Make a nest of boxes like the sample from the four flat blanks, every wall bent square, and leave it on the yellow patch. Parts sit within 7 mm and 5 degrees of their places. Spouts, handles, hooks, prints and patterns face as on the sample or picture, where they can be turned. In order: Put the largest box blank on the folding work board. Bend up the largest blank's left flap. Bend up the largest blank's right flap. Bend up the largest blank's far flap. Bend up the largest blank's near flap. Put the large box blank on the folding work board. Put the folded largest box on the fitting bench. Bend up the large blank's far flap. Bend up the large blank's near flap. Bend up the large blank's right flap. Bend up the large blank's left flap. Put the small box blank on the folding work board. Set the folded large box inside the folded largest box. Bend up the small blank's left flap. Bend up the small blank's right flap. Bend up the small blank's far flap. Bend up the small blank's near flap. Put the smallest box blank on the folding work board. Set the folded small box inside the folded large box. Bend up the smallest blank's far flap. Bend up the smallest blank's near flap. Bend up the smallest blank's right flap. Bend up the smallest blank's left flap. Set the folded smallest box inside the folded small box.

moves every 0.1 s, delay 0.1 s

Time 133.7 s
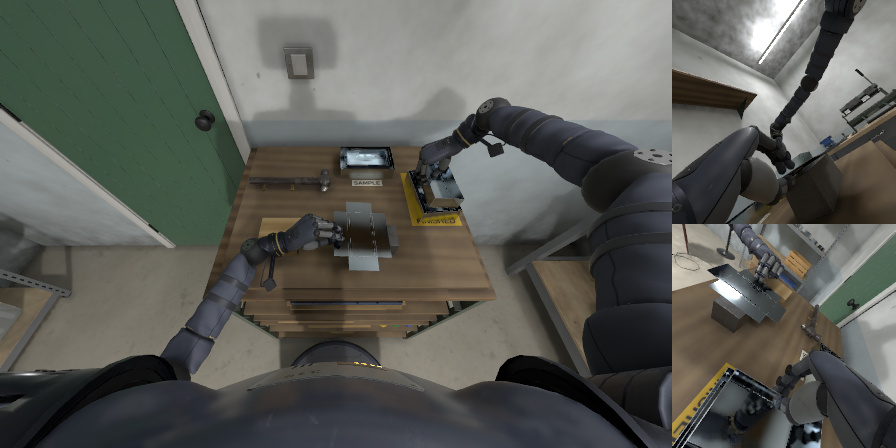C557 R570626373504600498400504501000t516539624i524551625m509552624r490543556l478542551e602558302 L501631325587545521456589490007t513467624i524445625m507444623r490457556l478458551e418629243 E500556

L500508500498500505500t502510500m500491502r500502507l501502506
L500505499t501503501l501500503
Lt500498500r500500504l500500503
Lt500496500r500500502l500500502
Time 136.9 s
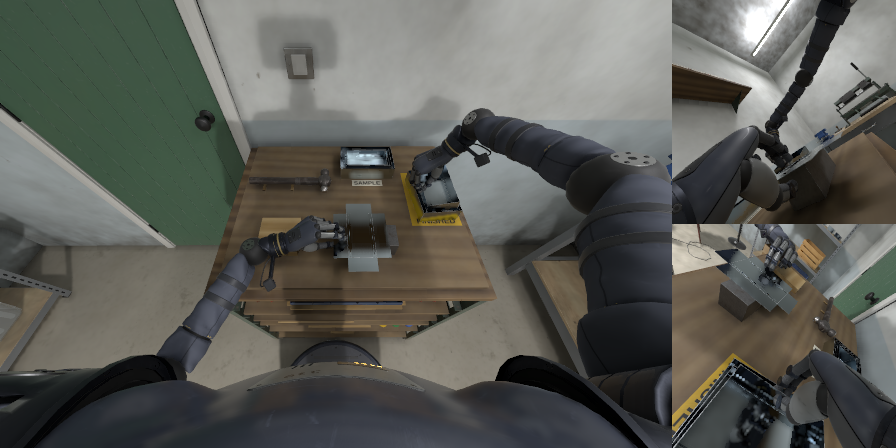C557 R569634373513599499401513497000t516540623i523553625m506552625r490543556l478542551e599561304 L500634325584550520452587488025t515474624i524434625m507434625r490460566l478461560e416629243 E500556

R498496499500498495500t504525488e497491503
R500498499e499495500
R502501500500500503500e500504501
R503503501499501507500
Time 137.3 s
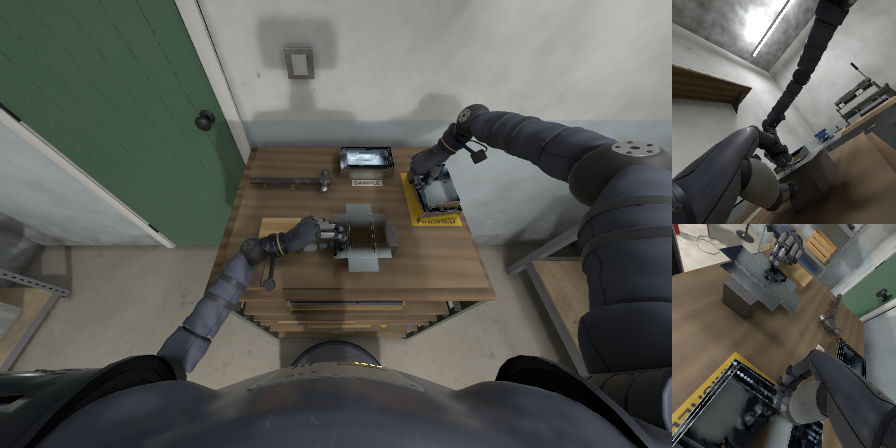C557 R569633373519598500402519494000t516540623i523553625m506552625r490543556l478542551e598557305 L500634325584550520452587488025t515474624i524434625m507434625r490460566l478461560e416629244 E500556

R504503501499501508500
R503503501500500507500
R501501500500500504500t503524488
hold
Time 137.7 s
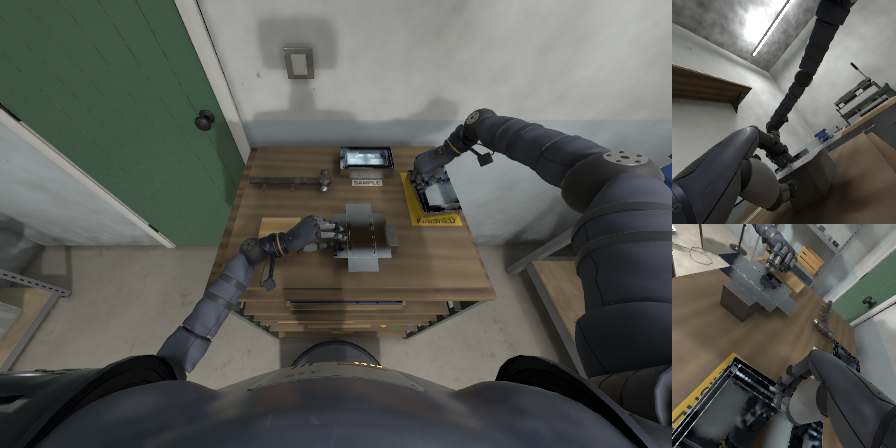C557 R569634373508600499400508495000t516540623i523553625m506552625r490543556l478542551e598561304 L500634324584550520452587488025t515474624i524434625m507434625r490460566l478461560e416629243 E500556

hold
hold
R499500500500499500500 L505501504500506500500
R498500500 L509502509500513500500t500497500i500504500m500505500
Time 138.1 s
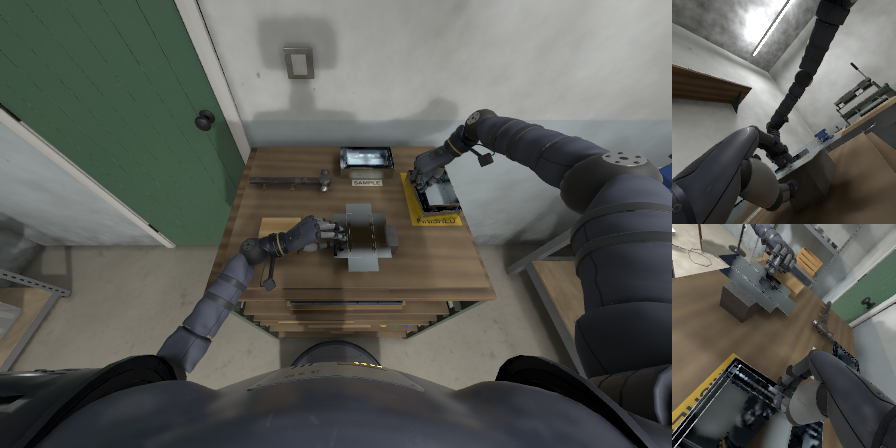C557 R569634373508600499400508495000t515540623i523552625m506552625r490543556l478542551e598561305 L501634325584550520451587488025t515474624i524434625m507434625r490460566l478461560e416629244 E500556

R498501500500499500500 L511502512500516500500t500496500i500505500
L510501511500515500500t500496500i500505500m500506500
R499500500500499500500 L506497506500509498500t500496500i500506500m500506500
Rt502519492i498491496m500493496 L502494502500503497500t500497500i500505500m500506500
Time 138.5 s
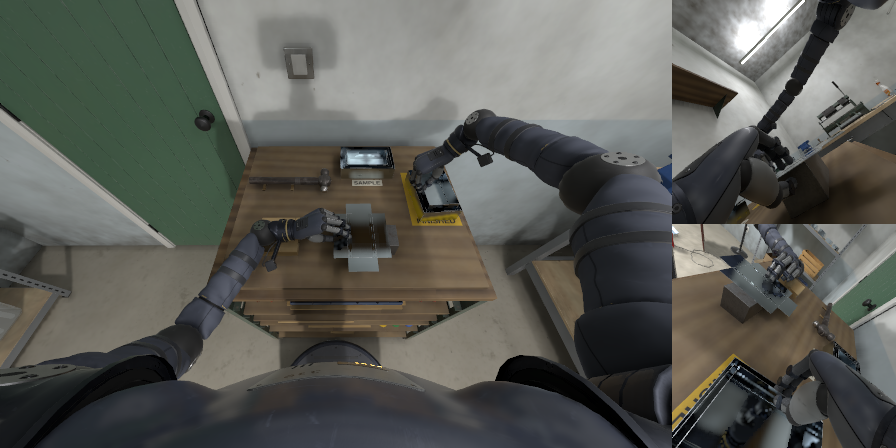C557 R569634373507600499400507493000t515540623i523552625m506552625r490543556l478542551e598562304 L505634328587549501451587499015t515470624i524439626m507439626r490460566l478461560e420627258 E500556

Rt501507498i500497499m500497499 L499493499500501496500t500496500i500506500m500506500
R500499500t500499500i500501500m500501500 L499492499501500496500t500502500i500506500m500506500e499499500
R500498500t500498500i500502500m500502500 L500495500i500506500m500505500
R500498500t500498499i500503500m500504500 Lt500493498i499504498m499503498
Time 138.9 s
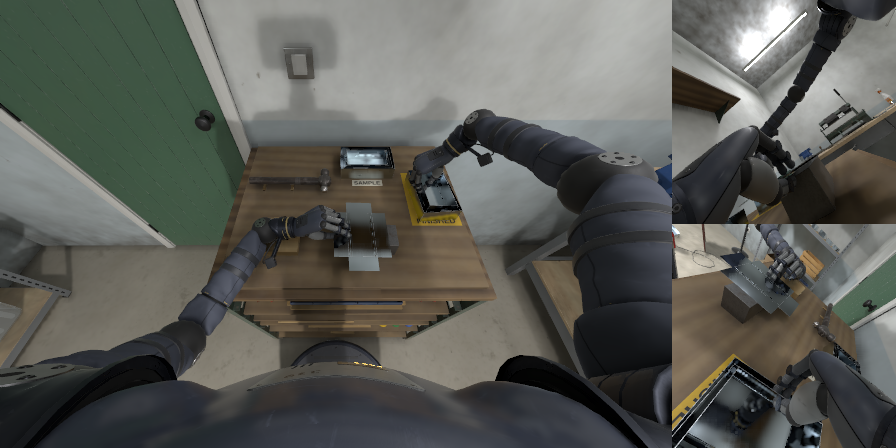C557 R569634373507600499401507493001t515537624i523553625m506553625r490543556l478542551e597562305 L505631328590544500456590500007t515468624i524446626m507447626r490460566l478461560e421627260 E500556

R500498500t500497499i500504500m500504500 Lt502476492i497509495m499509494r500500498l501499498
R500496499500500501500i500506500m500505500r500499502l501499502 Lt504463483i496514492m498515490r500500497
R501485498499500506500t500492501i500510500m500510500r500497504l500499503 Lt505465482i496517491m498518489l501500497
R501474495499501513500r500498506l501498505 L500502500499500502500i498518491m497519488r500500497l501500497
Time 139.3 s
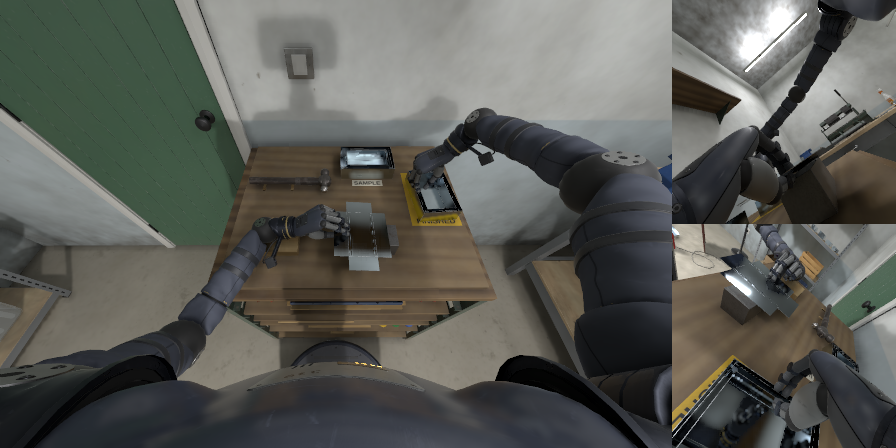C557 R568633373506600498400506493010t515534623i523559625m506558625r490542557l478541552e598561305 L505631328590544501456590500000t516462623i519449624m507448625r490460564l479460558e421627260 E500556

R500475483500502519500r500499504l500499503 L500507500499500510500t504466482i499517491r500500497
R498482468500502522500i501502500l500500503 L501511499500500519500i497516492l500500498
R496491457499501524500r500500502l500500502 L503512499500500527500t503466482m497521487r500500497l500500498
R495497451499501525500r500500502 L503510499499500532500m497520489l500500498
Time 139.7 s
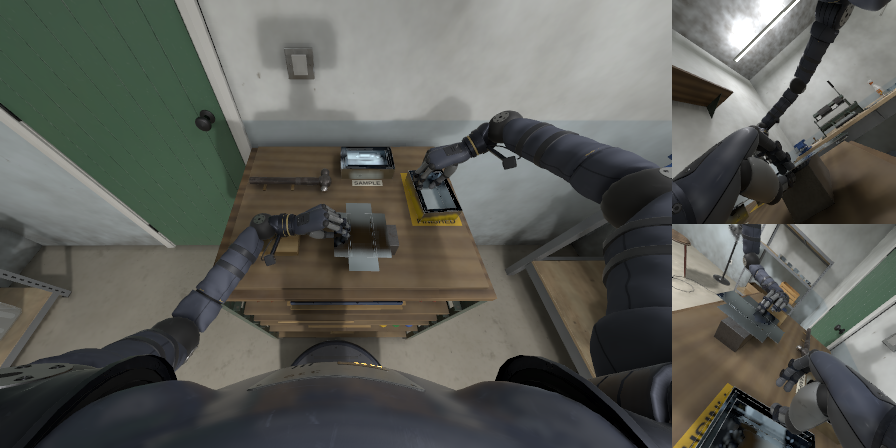C557 R567623363478597499403478495023t515528624i524566625m506566625r490540562l478540557e609561297 L505633329582557500443582500000t516463623i522449624m507446624r490460561l479461555e418625262 E500556

R494500450499502525500r500500502l501500501 L504507500499500536500
R493500450499502526500r500500502l501500501 L504506500499500539500m498520490r500499498l500499498
R493502451499501526500r500500502 L504507500499500541500t505464480
R493506455498501526500l500499501 L505508500499500542500
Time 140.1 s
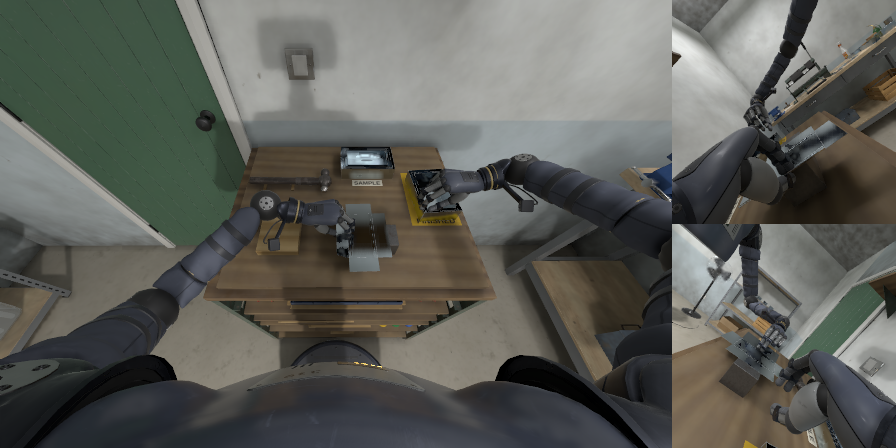C557 R562622342444583499417444497023t515528624i524566625m506566625r490540565l479540558e624568278 L506632329550587500413550500001t516464623i521449624m506446624r490459558l479460552e409616274 E500556

R492516466498501526500 L505508500500500543500i498517491m499516492r500499499l500499499
R492526480499501526500 L505509501500500543500m499516491
R492531492499502524500e482536509 L504509502500499541500
R491530499499501520500t500502500i500498500m500498500 L503509502500499538500i498512495r500499499
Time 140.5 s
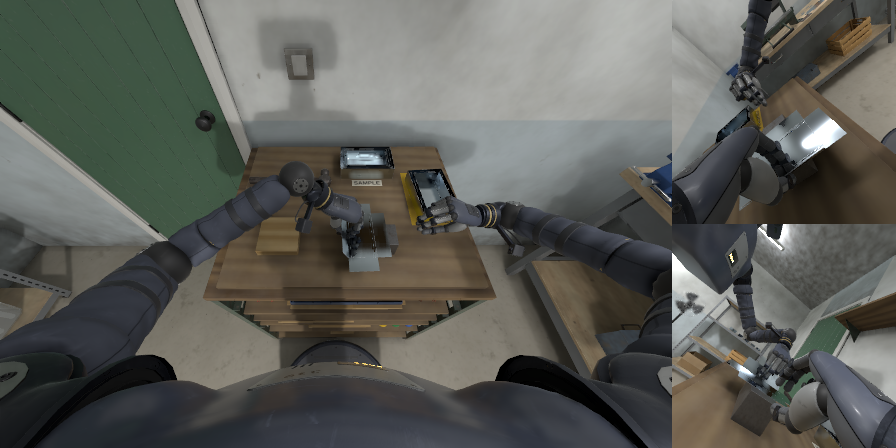C557 R558628329417556500444417499023t515528624i524566625m506566625r490540566l478539559e626578269 L508632329498600500400498501000t516465624i521452622m505450623r490458557l478459551e415604294 E500556

R486519501499500512500t500507499i499498500 L501508502500499533500
R480508501t500501500i500499500 L499508501500499527500
R478501500t501508498i499497499m500497499r500500499 L497507500500500518500
R479501500500500500500t500498500i500500501m500500501r500500501 Li498509496m499513493r499499500
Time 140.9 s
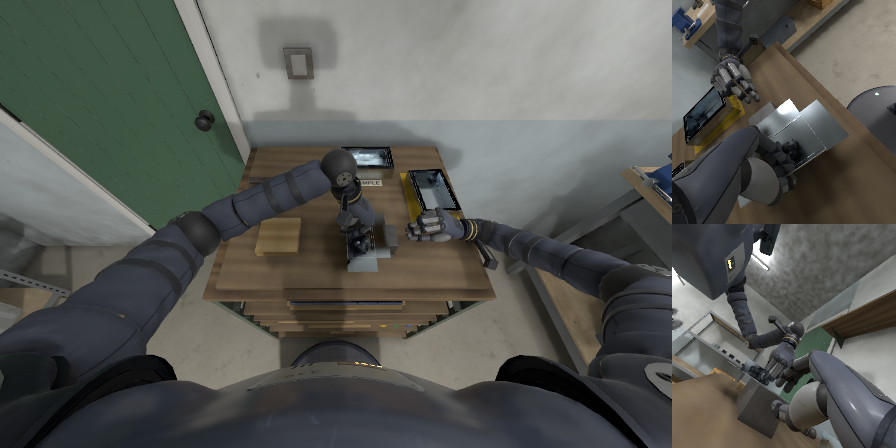C557 R551634328409542500458409500018t515531624i524564625m506564625r490540566l478539559e618588273 L508632329463593500407463500000t516466624i522454622m505452622r490458556l478459551e430595305 E500556

R487500500i500501501m500501501
R495500501r500500501
Rt500498501
hold
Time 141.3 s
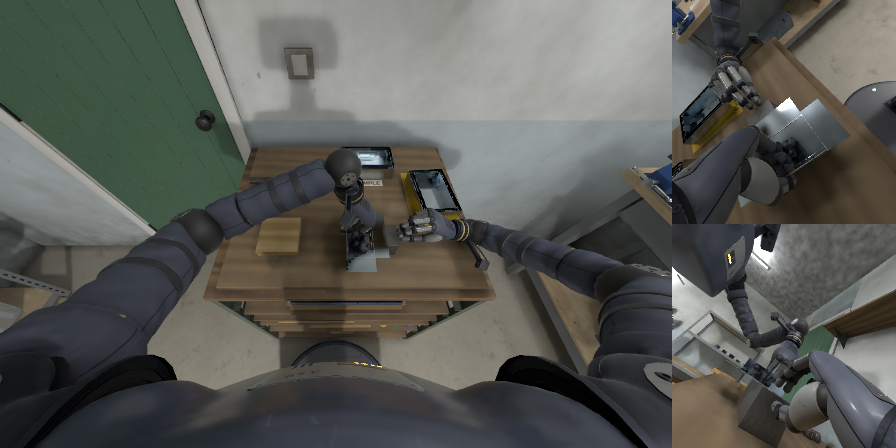C557 R547634328409542500458409500019t515530624i523564626m506564625r490540566l478539559e618589273 L508632329461592501408461499000t516466624i522454622m506452622r490457556l478459551e432594306 E500556

hold
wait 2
R501501502
hold
Lt505460478i498507496
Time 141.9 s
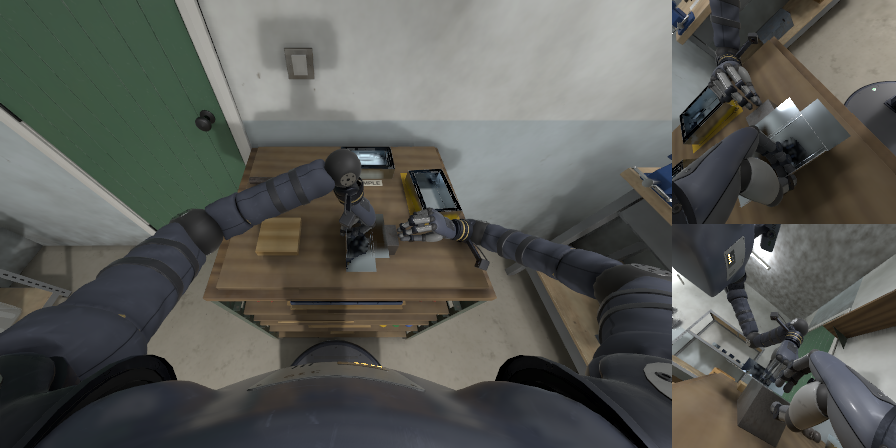C557 R547635328409542500458409500020t515529624i523564626m506564626r490540566l478539559e618589273 L508632329461592501408461499000t516466624i522454622m506452622r489457556l478459551e432594306 E500556

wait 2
L497500500499500491500
L496494501500500479500
L502494501500500485500
L513496500500500495500i497511495m498514491
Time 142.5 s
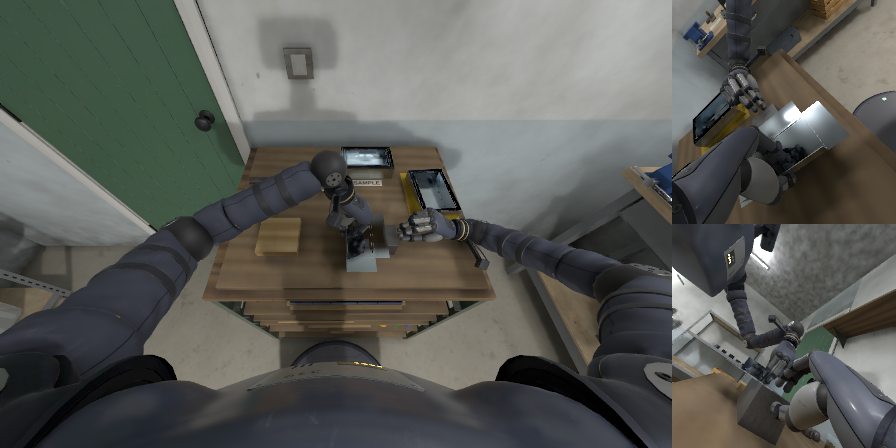C557 R547635328409542500458409500020t515529624i523564626m506564626r490540566l478539559e617589273 L507631329477597501403477500000t517463623i523452622m507451623r489457556l478459551e424597301 E500556

L523499500
R502501500 L526500500
L525500500
Rt500505500i500495500m500495500 L523500500500500501500
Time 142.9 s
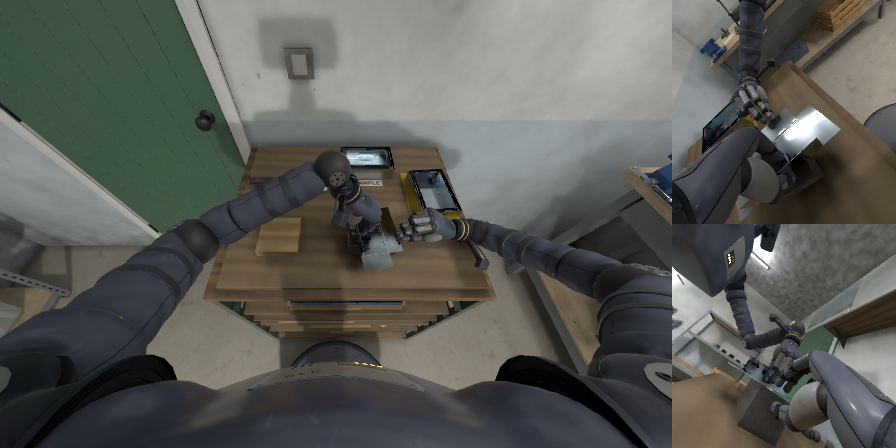C557 R546635328409542500458409500020t515529624i523564626m506564626r490540566l478539559e617589273 L516630329482598501402482500000t517462623i519450623m506452623r489457556l478459551e429598302 E500556

R497500500i500494500 L521501500500500503500
R496500500t500505500i500493500m500494500 L519503500501500506500t502472487i501511495m499510494
Rt500505500i500493500m500494500 L512502500t501490497i501503499m500504498
R500499500t500505500i500493500m500494500 L505501500t500501500i499499500m500499500
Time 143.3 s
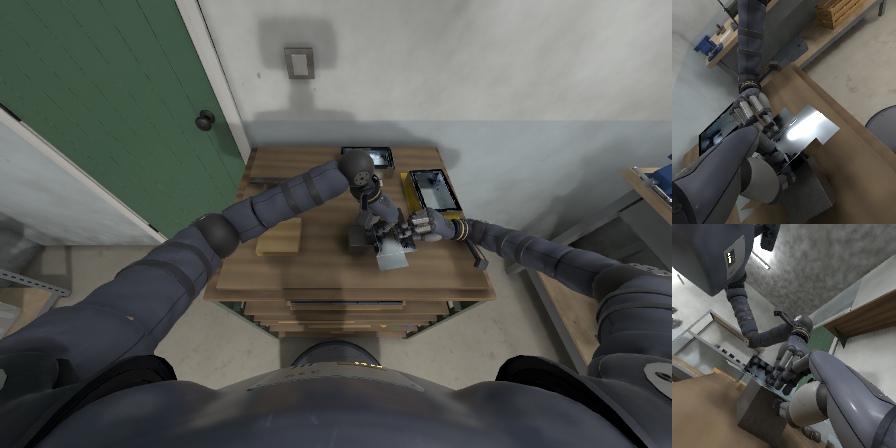C557 R546635328409542500458409500010t515534625i524559626m506559626r490540566l478539559e617589273 L525631329478597501403478500000t516463623i519450623m506452623r489457556l478459551e441596305 E500556

Rt500502499i500497499m500499499 Lt500501499i499497500m499498500
Rt501516494i498491496m500493496r500500498l501500499 L499499500500500500500t500502499i499496500m500496500
Rt503530485i496485492m499486491r500500497l501500497 Lt500502499i499495500m500495500
Rt505537479i495480489m499482489r500500497 Lt499508501i501489502m500487502r500502503l500500503
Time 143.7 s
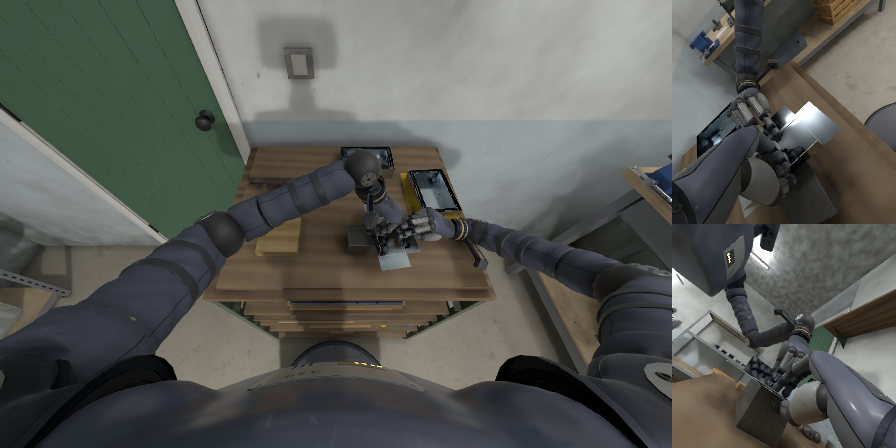C557 R546634328409542500458409500003t515538624i524555626m506556625r490540566l478539559e617589273 L526631329476597501403476500002t517466623i519448623m506449623r489457556l478459551e442595305 E500556

Rt505533481r500500497l501500497 Lt499507501i501489502m500487502r500501503l500501503
Ri496480490m499482489r500500497 L500501500t499504501i503491502r500502506l501502506
Ri494481491r500500497l500501498 Li503492502m500495501r500500504
Rm500482490r500500497l500500498 Li503492501r500500504l500500503
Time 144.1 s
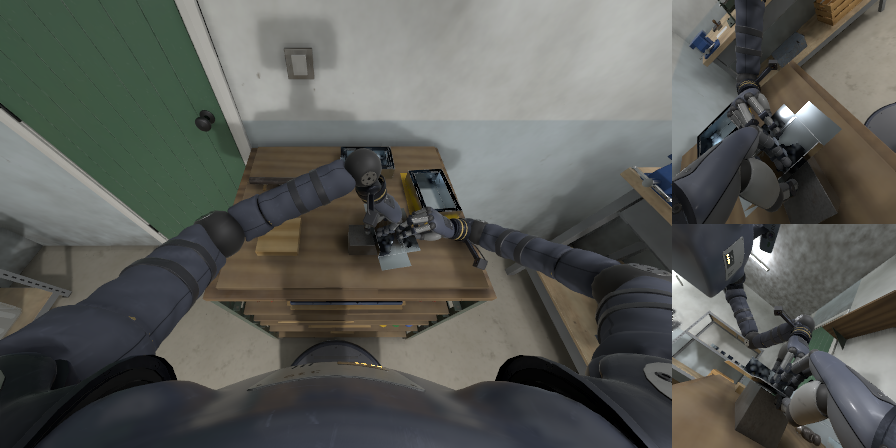C557 R546634329409541500459409500000t516541623i525554625m505555624r490540562l479539555e617589274 L526630329476597501403476500020t516473624i520440624m506437624r490459560l478460555e442595305 E500556

Li503491501m500497501r500500502l500500502
R500502499t504532482i495480490r500501497l500501498 Li504491501m501497501r500500502
Li504492502m501496501
R500502500 L500500500500500499500i504492502r500500501l501500501
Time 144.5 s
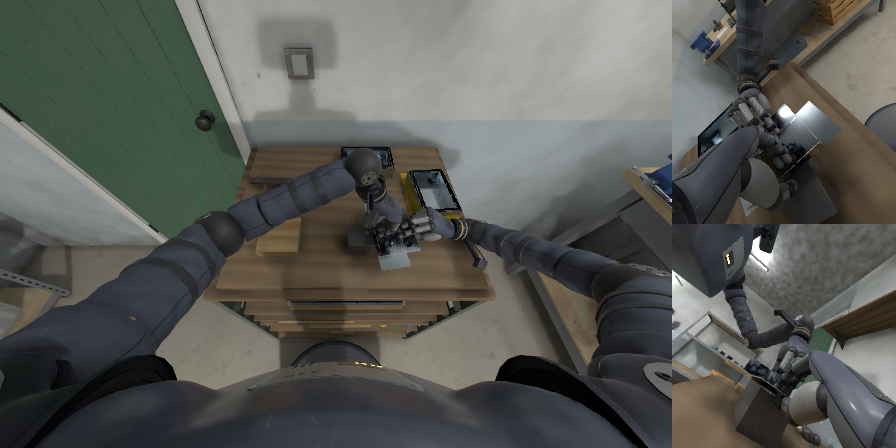C557 R546634329409541500459409500000t516541623i524554625m506555624r490540559l479540553e617589273 L526630329476597501403476500022t515473624i523436624m506435625r490459564l478461559e442595305 E500556

Rr500501499l500501499 L499488499500500493500r500501501
L497475499499500487500i502493502m500499501
L494467500499500481500i498501500m500501500r500501501
R500502499500500496500r499501499 L490467501500500476500i497505500m500502500
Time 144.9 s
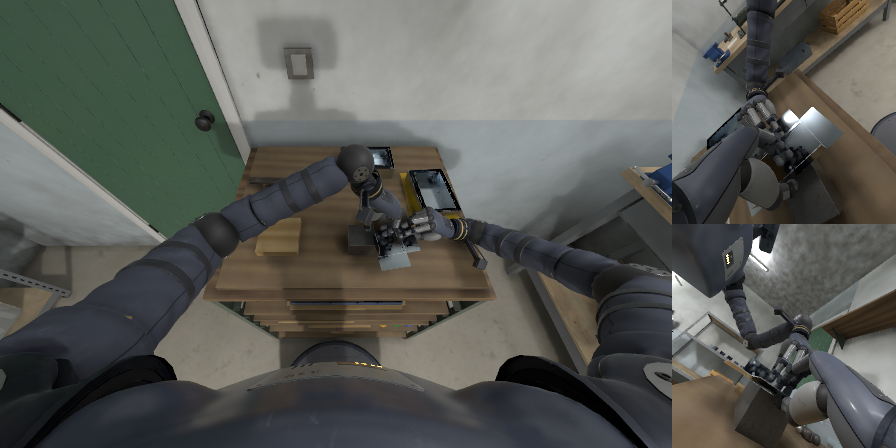C557 R545634328409541500459409500000t516541623i524554625m506555624r490541557l478541552e617589273 L526625329486599501401486500028t515473624i527428626m507432626r490459565l479461559e438596305 E500556

R500503499500500488500 L483476500500500473500i497505499
R499504499500500478500 L474488500500500472500
R498506499500500471500 L459499500500500472500
R498509499499500468500 L447506500500500473500
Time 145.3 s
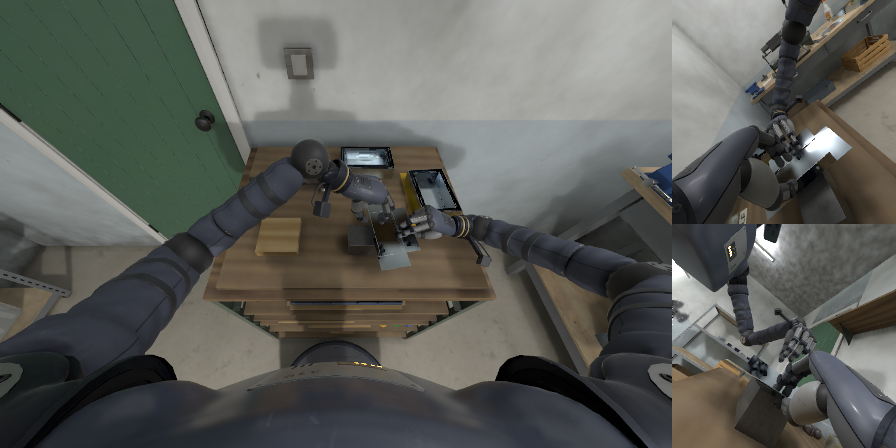C557 R545633329415552501448415500000t516541622i524555625m506557624r490542557l478542551e620585272 L521614329524597501403524500024t515473624i524433625m507433626r490460566l479461559e422604296 E500556

R497510499499500464500t504533481i495479490m498480490r500501499 L440510501499500474500
R496510499499500460500 L439513502499501474500
R496509499500500458500 L444518502500501474500
R496508500501500458500e497457521 L454524502500500474500
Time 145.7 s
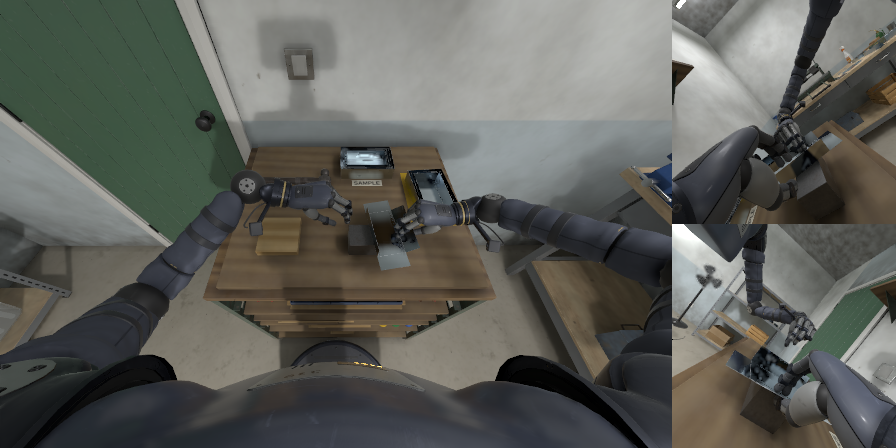C557 R545633329444583499417444500003t515539623i522557626m508557623r490543556l478542551e626571273 L498616329560580500420560500024t515473624i523433625m507433626r490460566l479461559e403614273 E500556

R496507501501500458500 L474532502499500475500
R496509501500500458500 L492538502499501478500
R497510501500500460500 L501527502499501487500
R499510502501501462500
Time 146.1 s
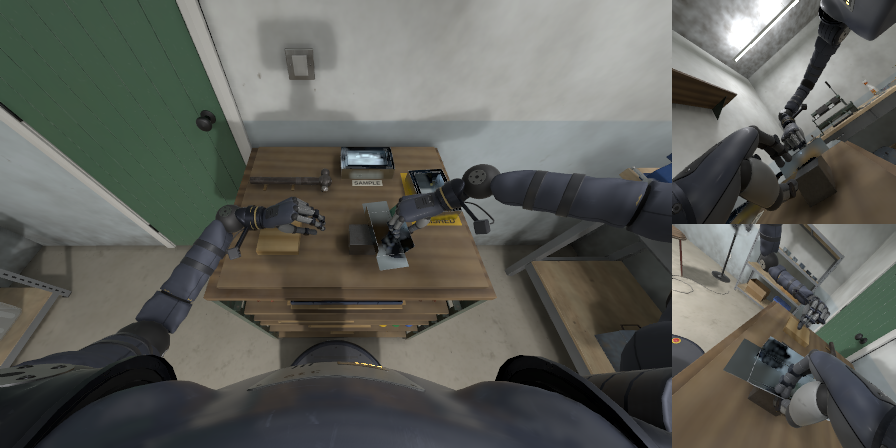C556 R544632329493600499400493500000t515538623i520551623m508554623r490543556l478542551e623554283 L487628329584554500446584501024t515473624i523433625m507433626r490460566l479461559e408622260 E500556

R500510502501501467500 L501502502500500500500
R502509502500500473500e467483529 L501501502
R504509501500500482500e477496519
Rt505538479m497485493
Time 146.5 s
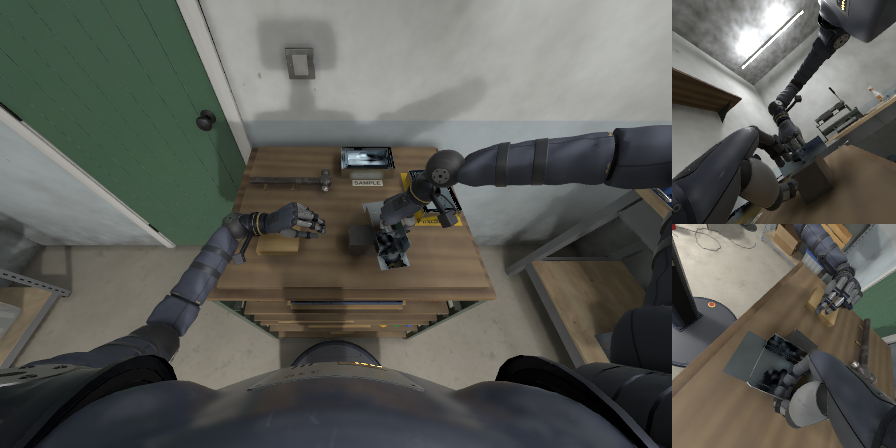C557 R543632329529596500404529500000t516537623i520549623m508554622r490543556l478542551e610541296 L487630329586550500450586501024t515473624i523433625m507433626r490460566l479461559e411624259 E500556

hold
R507509502
hold
hold
